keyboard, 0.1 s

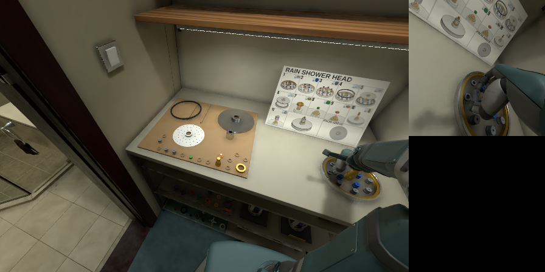R 519 545 350, 2 100 2, 69 -3 72, 5, tips 18 32 107, 18 60 108, 7 44 67. Base. Camera 581, 0 72 70, 100 0 0

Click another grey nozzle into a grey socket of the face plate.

> f6 w1 x3
